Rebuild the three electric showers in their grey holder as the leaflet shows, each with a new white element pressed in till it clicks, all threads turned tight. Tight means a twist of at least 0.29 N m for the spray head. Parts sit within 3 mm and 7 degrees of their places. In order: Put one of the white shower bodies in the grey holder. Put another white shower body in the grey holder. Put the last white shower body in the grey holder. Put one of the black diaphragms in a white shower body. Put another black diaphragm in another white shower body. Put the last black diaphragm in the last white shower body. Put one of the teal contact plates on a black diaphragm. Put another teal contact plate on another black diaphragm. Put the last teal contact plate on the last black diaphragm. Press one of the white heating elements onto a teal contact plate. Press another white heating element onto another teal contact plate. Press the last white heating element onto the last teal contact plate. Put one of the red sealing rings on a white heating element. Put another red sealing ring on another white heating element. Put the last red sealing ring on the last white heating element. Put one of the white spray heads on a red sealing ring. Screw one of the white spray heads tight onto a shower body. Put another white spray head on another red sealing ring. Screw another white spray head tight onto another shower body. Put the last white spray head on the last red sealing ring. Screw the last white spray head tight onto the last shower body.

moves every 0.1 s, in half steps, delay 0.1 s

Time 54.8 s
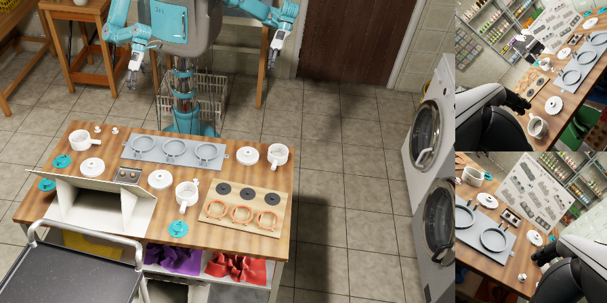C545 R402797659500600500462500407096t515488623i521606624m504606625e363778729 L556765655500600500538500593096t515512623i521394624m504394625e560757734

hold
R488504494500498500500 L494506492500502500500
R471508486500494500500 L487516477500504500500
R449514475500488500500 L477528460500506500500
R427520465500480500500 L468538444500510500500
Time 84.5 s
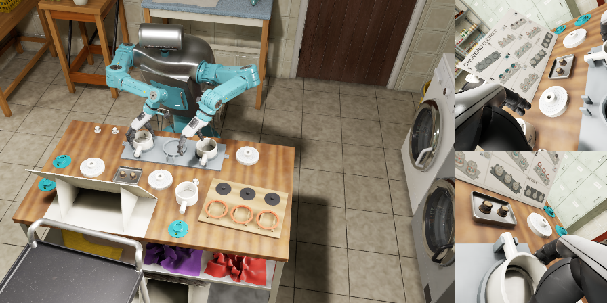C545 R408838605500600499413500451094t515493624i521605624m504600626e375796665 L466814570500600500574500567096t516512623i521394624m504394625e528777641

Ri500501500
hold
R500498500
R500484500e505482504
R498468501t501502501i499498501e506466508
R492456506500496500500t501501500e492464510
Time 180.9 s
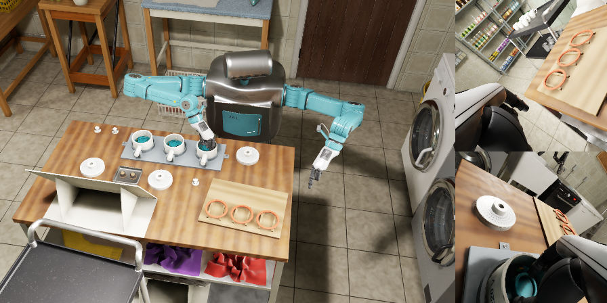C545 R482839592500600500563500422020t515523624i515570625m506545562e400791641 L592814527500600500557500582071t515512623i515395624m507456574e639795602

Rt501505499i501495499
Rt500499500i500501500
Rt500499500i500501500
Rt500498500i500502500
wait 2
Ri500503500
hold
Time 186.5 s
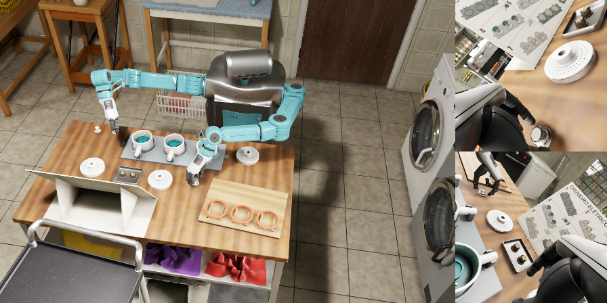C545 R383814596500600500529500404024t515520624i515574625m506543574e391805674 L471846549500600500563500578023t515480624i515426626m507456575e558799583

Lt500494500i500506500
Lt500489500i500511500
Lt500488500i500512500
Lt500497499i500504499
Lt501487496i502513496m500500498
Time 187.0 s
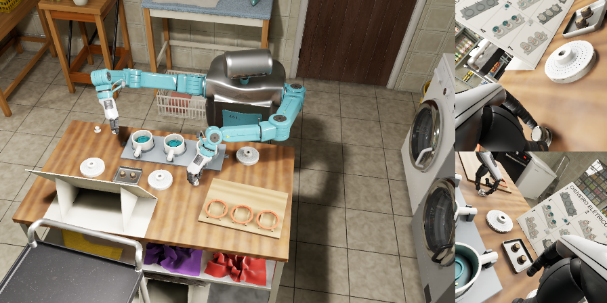C545 R383814596500600500529500404024t515520624i515574625m506543574e391805674 L471846549500600500563500578011t515471625i515435626m507456575e558799583

Lt503475491i505525490m500500497
Lt504468487i506531486
Li504530486m500500497
L500490500500502500500t505469487m500500497
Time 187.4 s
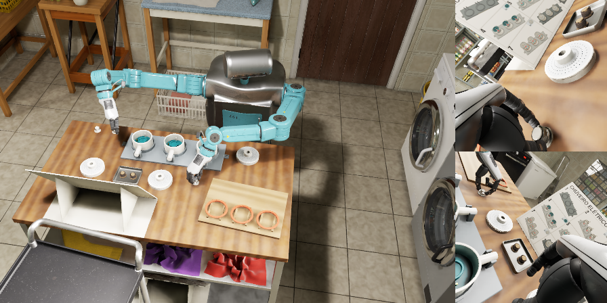C545 R383814596500600500529500404024t515520624i515574625m506543574e391805674 L471846549500600500563500578008t513470624i518437625m507456572e558799583

L501476502500504500500t506469487m500500497
L503454508500510500500m500500497
L504436517500520500500
L508432533500530500500t507469487m500500497
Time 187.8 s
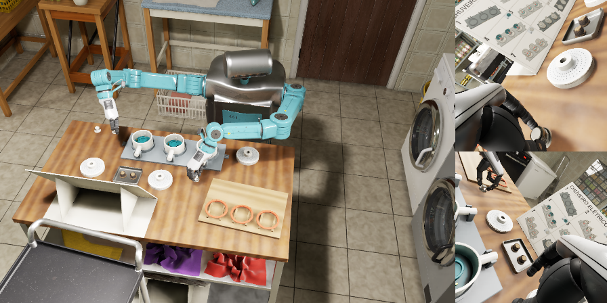C545 R383814596500600500529500404024t515520624i515574625m506543574e391805674 L472837551500600500569500572008t513470624i516437625m507456568e560796583

L514438551500536500500
L518452565500538500500m500500497
L519468572500538500500e537486494
L518482575500538500500m500500497e534494493
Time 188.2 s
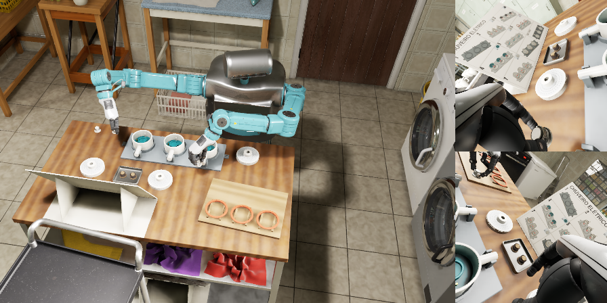C545 R383814596500600500529500404024t515520624i515574625m506543574e391805674 L475826564500600499586500551008t515470624i516437625m507456565e567792582

L520490578503538501500e531500493
L521496580503538501500e529506492
L522498584502538499500e523506494
L521504583502534499500e514508495
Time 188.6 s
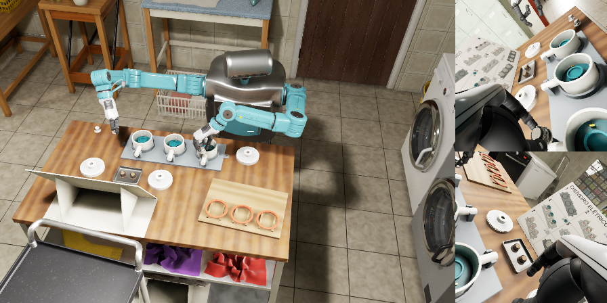C545 R383814596500600500529500404024t515520624i515574625m506543574e391806674 L479825581500600500597501526008t515470624i516437625m507456563e574792580

L519508572502528499500e512508496
L515518553502520499500e509510496
L507528527502510499500
L501528509
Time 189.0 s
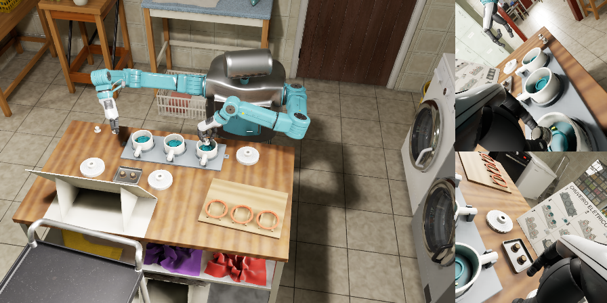C545 R383814596500600500529500404024t515520624i515574625m506543574e391806674 L482828592500600500599500511008t515470624i516437625m507456563e576794579

hold
hold
hold
hold
L499512498
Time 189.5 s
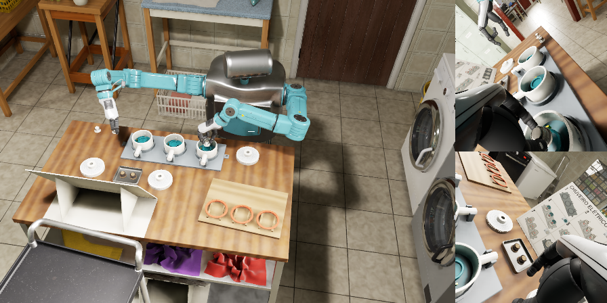C545 R383814596500600500529500404024t515520624i515574625m506543574e391806674 L482830592500600500599500511008t515470624i516437625m507456563e576795579

L501522497
L501524497
L501518497
L500516500
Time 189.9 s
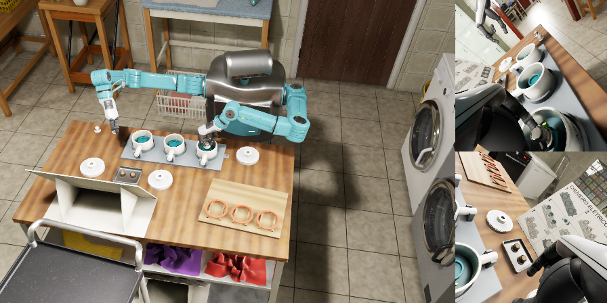C545 R383814596500600500529500404024t515520624i515574625m506543574e391806674 L482834592500600500599500511008t515470624i516437625m507456563e576798579

L500516500
L500514500
L500512500
L500514500
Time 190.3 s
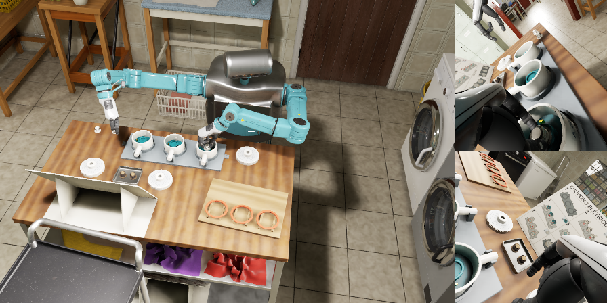C545 R383814596500600500529500404024t515520624i515574625m506543574e391806674 L482836592500600500599500511008t515470624i516437625m507456563e576799578

L500516500
L500518500
L500520500
L502522499
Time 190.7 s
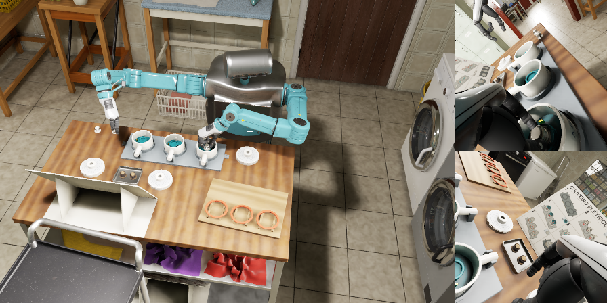C545 R384814596500600500529500404024t515520624i515574625m506543574e391806674 L482837592499600500599501511008t515470624i516437625m507456563e576799578

L502522499t504469487m500499500
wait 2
L499510498
L500502500t503476491i504523491
L500500500500502500500t501492498i501508498
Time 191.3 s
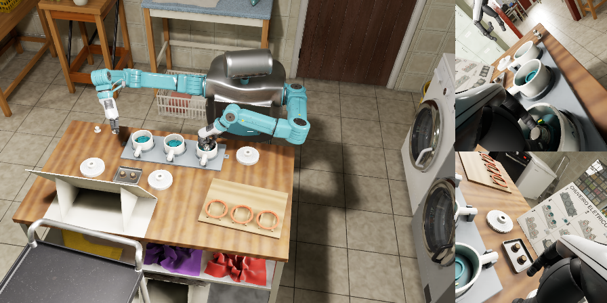C545 R384814596500600500529500404024t515520624i515574625m506543574e391806674 L482837592500600500599500511008t515470624i516437625m507455563e576799578

Lt500501500i499500500
L500502500500500500500t500501500i499499500
Lt500501500i499498500
Lt500502500i500498500
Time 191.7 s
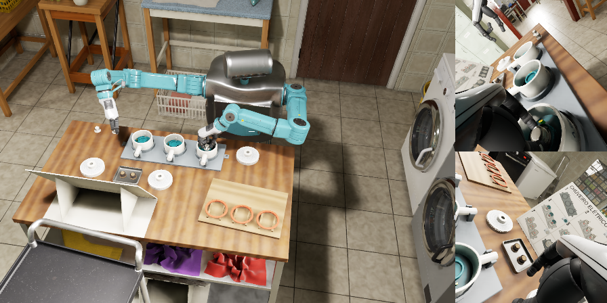C545 R383814596500600500529500404024t515520624i515574625m506543574e391806674 L482837592500600500599500510012t514472624i516435625m507455563e576799578

Lt500503500i500497500
Lt500503500
Lt501503500m500501503
Lm500501507
R498502501 L500496500t501503500i500497500m500502507
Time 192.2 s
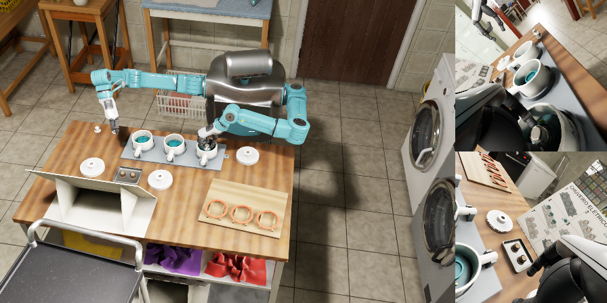C545 R383814596500600500529500404024t515520624i515574625m506543574e391806674 L482837592500600500599500510016t515475624i516432625m507456564e576799578

R490508510 L502480499t500508500i499492500m499501507
R477516523 L503464498t500513500i499486500m499500505
R463524538 L517462486500496500500t500517500i499483500
R453532547 L537468472500490500500t500518500i500482500m500499502e537480501
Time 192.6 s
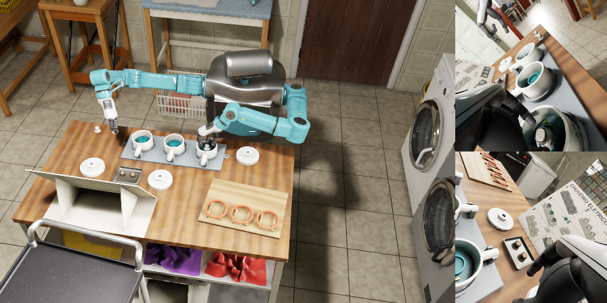C545 R380816599500600500529500404024t515520624i515574625m506543574e391808677 L483832591500600500599500511030t515484624i515422625m506457572e578797579

R446538555500498500500 L561472455500484500500t500519500i500482500e562482501
R442542560 L576476445500482500500t500518499i500482498m500500501
R440542564 L583478437500478500500t500514499i500487498
R438542562 L586482435502474499500
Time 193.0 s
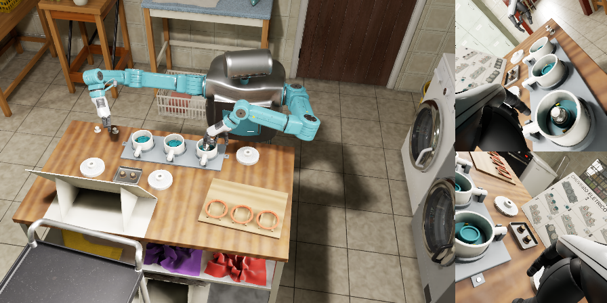C545 R368824611500600500530500404024t515520624i515574625m506543574e392813685 L496826581499600500597501522064t515507624i515399625m506456574e593795579

R440544561 L586484435502472499500
R442544560501498502500 L586486435499470498500e573496518
R447542554e502514510 L586484435499468498500e572490523
R454540546 L589484436499468498500
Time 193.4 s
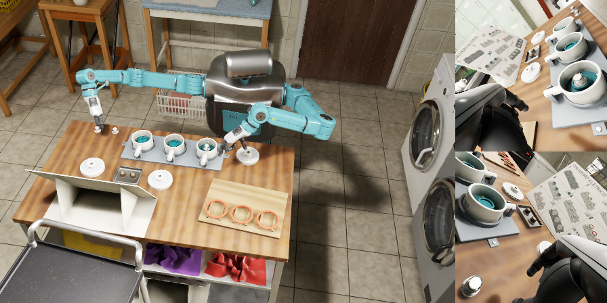C545 R356833624500600500530500405024t515520624i515574625m506543574e392815689 L515822568499600500590501543072t515512623i515394624m506457574e609794583

R467534533 L588486434502468499500
R480526521 L586484435500470500500
R491516508 L586484435500470500500
L588484434499470498500
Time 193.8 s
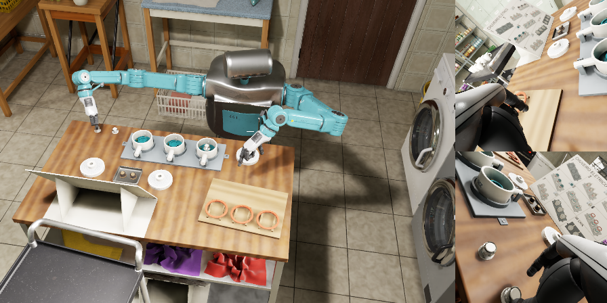C545 R349840630500600500531500405024t515520624i515574625m506543574e393816690 L533819554499600500578501562072t515512623i515394624m506457574e620795588

R500500500 L588484434499472498500e535494522
L586484435499474498500
L581486441500478500500
L572488445500482500500
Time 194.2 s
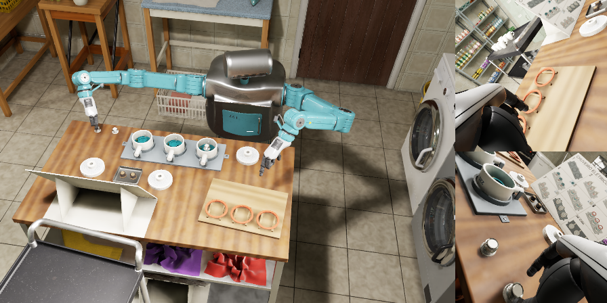C545 R349840630500600500530500405024t515520624i515574625m506543574e393816690 L552816540500600500564500576072t515512623i515394624m506457574e627795592

L556492458500486500500
L538494471499490498500
L521496485
hold
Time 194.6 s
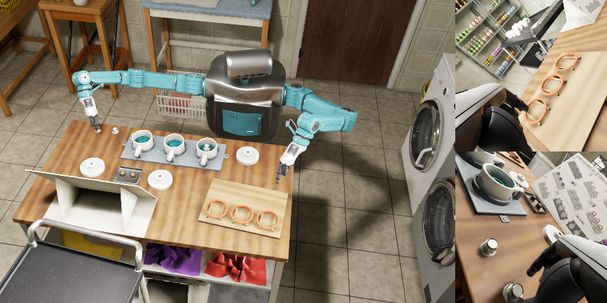C545 R349840630500600500530500405024t515520624i515574625m506543574e393816690 L563814532500600500557500582072t515512623i515394624m506457574e629796593

hold
hold
R500514500
R500526500
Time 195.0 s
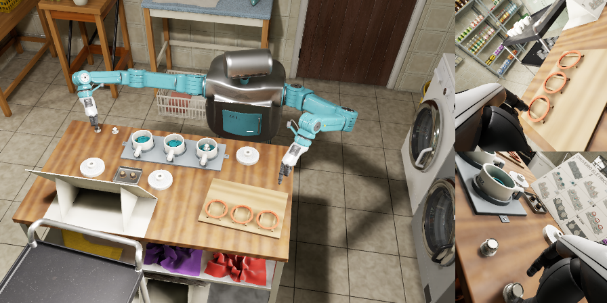C545 R349841630500600500531500405024t515520624i515574625m506543574e393817690 L563814532500600500557500582072t515512623i515394624m506457574e629796593

R498528501
R498520501
R500510500
hold
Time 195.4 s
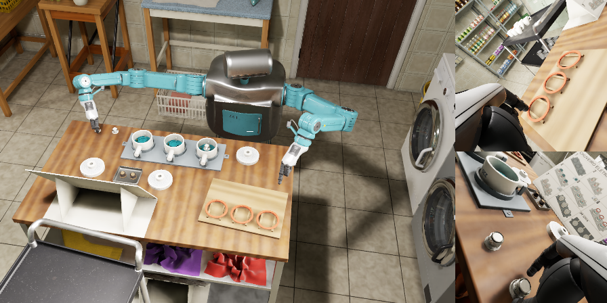C545 R349846630500600500530500405024t515520624i515574625m506543574e393818691 L563814532500600500557500582072t515512623i515394624m506457574e629796593

hold
Rt500502500i500497500
Rt500508500i500491500
Rt500511500i500488500
Rt500511500i500488500
Rt500506500i500494500
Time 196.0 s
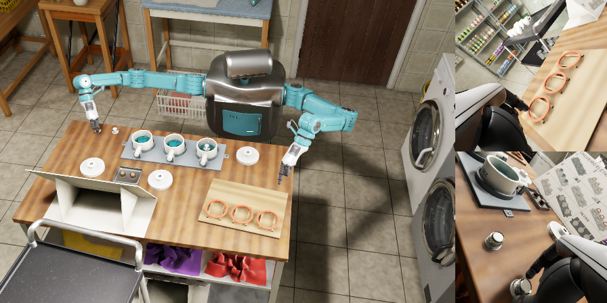C545 R349846630500600500530500405012t515527624i515565626m506543574e393818691 L563814532500600500557500582072t515512623i515394624m506457574e629796593

Rt501504499i501493498
Rt502516495i503481493m500500497
Rt503528488i505471486
R500498500t504532486i506470485m500500497
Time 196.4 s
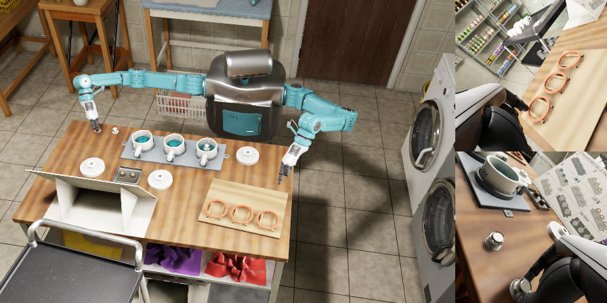C545 R349846630500600500530500405009t515528624i515562625m506544573e393818691 L563814532500600500557500582072t515512623i515394624m506457574e629796593

R500486500t504533486i506468485m500500497
R503470498i505469485m500500497
R513452494m500500497
R526440489m500500497
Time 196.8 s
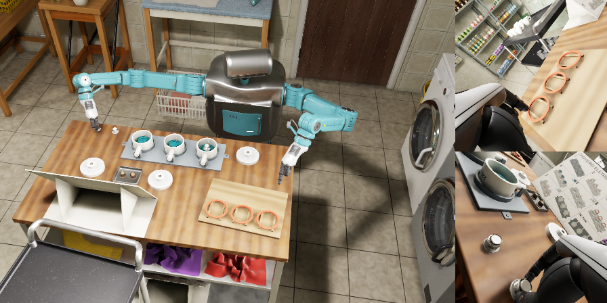C545 R349843630500600500530500405008t515529624i515562625m506544570e393817691 L563814532500600500557500582072t515512623i515394624m506457574e629796593

R550440477
R570446468m500500497e503504501
R586460462e502510506
R591474459m500500497e503510508
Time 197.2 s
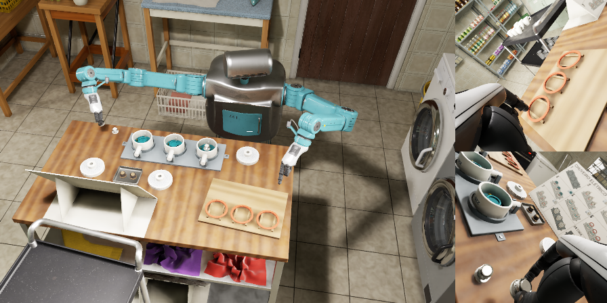C545 R362829625499600500530500405008t515529624i515562625m506544566e393817691 L563814532500600500557500582072t515512623i515394624m506457574e629796593

R595484458e502506506
R597488457e501504502
R597494457m500501498
R596496456
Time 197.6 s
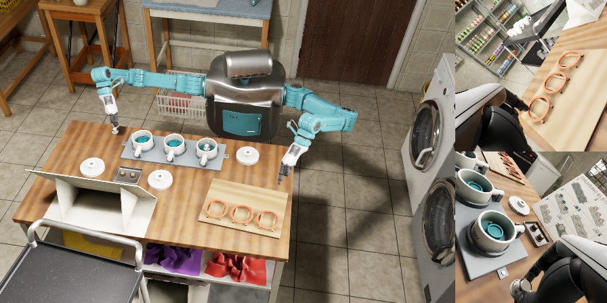C545 R382826616499600500530501405008t515529624i515562625m506544564e393818692 L563814532500600500557500582072t515512623i515394624m506457574e629796593

R596498456
R592500458
R578504465
R559510473
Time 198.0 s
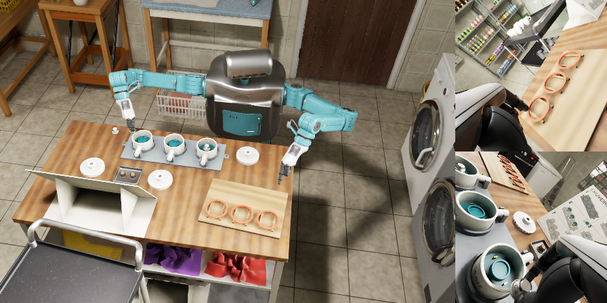C545 R401826607499600500530501405009t515529624i515562625m506545562e392815689 L563814532500600500557500582072t515512623i515394624m506457574e629796593

R535520483
R514528493
R502520499
R500508500
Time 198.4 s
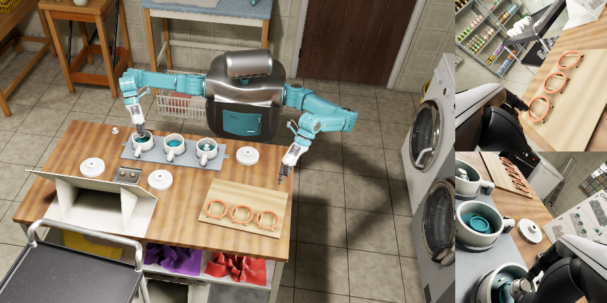C545 R408830604500600500530500405009t515529624i515562625m506545562e393815689 L563814532500600500557500582072t515512623i515394624m506457574e629796593

hold
hold
R499510498
R499520498
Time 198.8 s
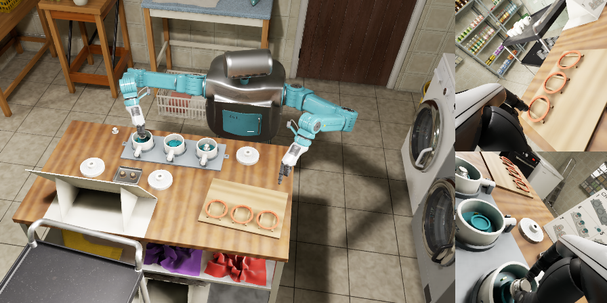C545 R408830604500600500530500405009t515529624i515562625m506545562e393815690 L563814532500600500557500582072t515512623i515394624m506457574e629796593

R499522498e503512505
R499520498 Le501498502
R500518500
R501516502
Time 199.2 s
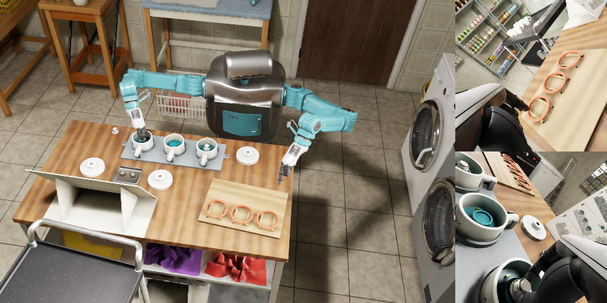C545 R408835604500600500530500405009t515529624i515562625m506545562e393817691 L563814532500600500557500582072t515512623i515394624m506457574e629795593

R500514500
R499512498
R500514500
R500518500e503508501
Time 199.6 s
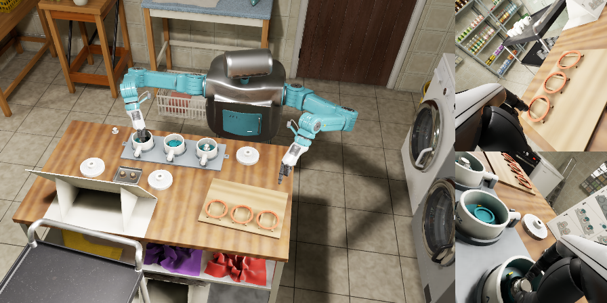C545 R408836604500600499530500405009t515529624i515562625m506545562e393817692 L563814532500600500557500582072t515512623i515394624m506457574e629796593

R499520498e501510502
R499522498
R500522500
hold
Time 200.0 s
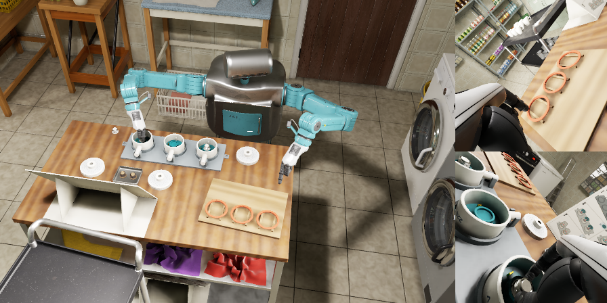C545 R408837604499600499530499405009t515529624i515561625m506545562e393818692 L563814533500600500557500582072t515512623i515394624m506457574e629796593

R499524498
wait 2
R500512500
R500502500t503525491i505476490
R500500500t501509498i502491498
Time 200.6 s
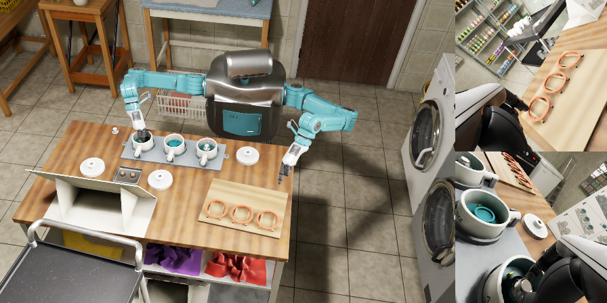C545 R408837604500600500530500405009t515529624i515561625m506545562e393818691 L563814532500600500557500582072t515512623i515394624m506457574e629796593

Rt500499500i500501500
Rt500499500i500501500
Rt500498500i500501500
Rt500498500i500501500
Rt500496500i500504500m500500502
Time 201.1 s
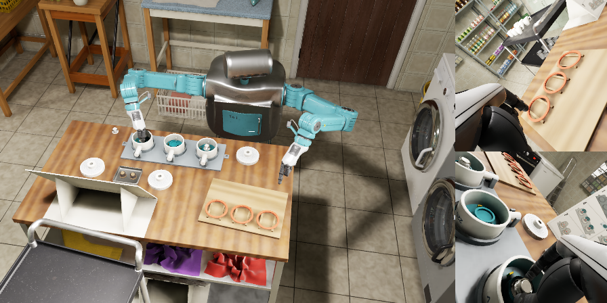C545 R408837604500600500530500405013t514526624i515564625m507545562e393817691 L563814532500600500557500582072t515512623i515394624m506457574e629796593

Ri500505500
Rt501499500m500500505
Rm500500506
R499496498t501498500i500503500m500500506
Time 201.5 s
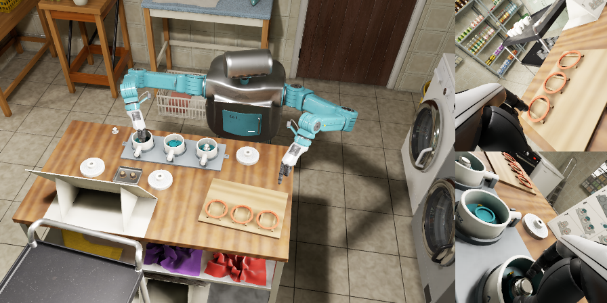C545 R408837604500600500530500405018t515524624i515569625m507545567e393817691 L563814532500600500557500582072t515512623i515394624m506457574e629796593

R499480498t500497500i500504500
R497464502
R484462511500498500500m500500502
R465468524m500500502
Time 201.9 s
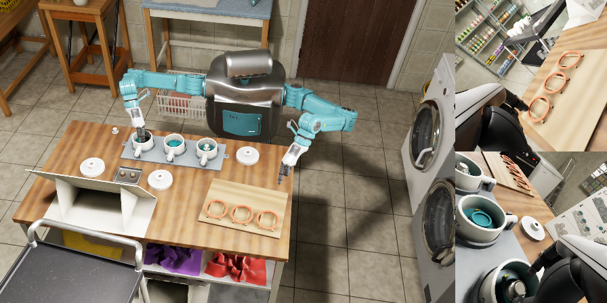C545 R406831605500600500531500405022t515521624i515573625m507545571e393816690 L563814532500600500557500582072t515512623i515394624m506457574e629796593

R441482538500498500500m500499504
R422492552502498499500m500500502e509522520
R410498560502496499500m500500501
R408502561m500500501
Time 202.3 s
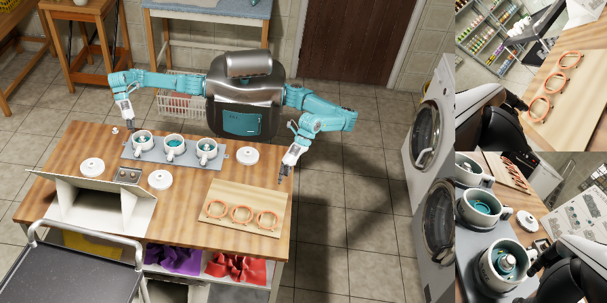C545 R391828615501600500533499406023t515521624i515573625m507544574e394820694 L563814532500600500557500582072t515512623i515394624m506457574e629796593

R412506559501496502500
R418512554
R433532544501498502500
R454550532501498502500
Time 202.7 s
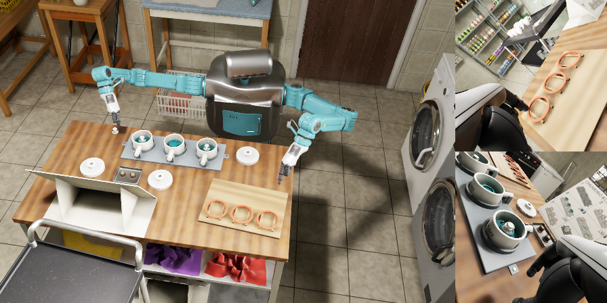C545 R374831626501600500535499406022t515521624i515573625m507544574e395821697 L563814532500600500557500582072t515512623i515394624m506457574e629796593

R475554517e509516516
R488546508e506518508
R496526501e503510505
hold
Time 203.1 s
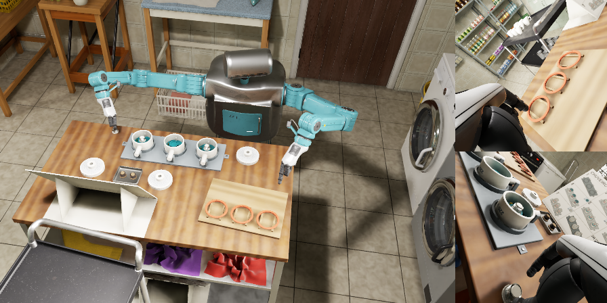C545 R371840629500600500535500406022t515521624i515573625m507544574e397824699 L563814532500600500557500582072t515512623i515394624m506457574e629795593

hold
hold
R500512500
R500526500
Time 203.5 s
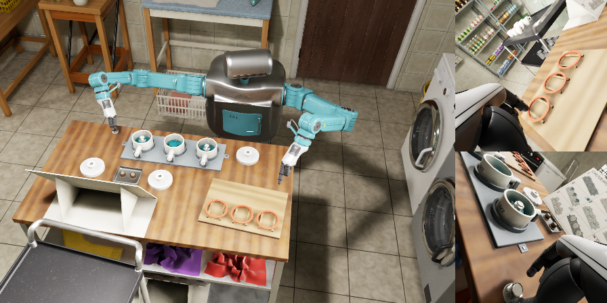C545 R371841629500600500535500406022t515521624i515573625m507544574e397824700 L563814532500600500557500582072t515512623i515394624m506457574e629796593

R501528502
R501520502
R500510500
hold
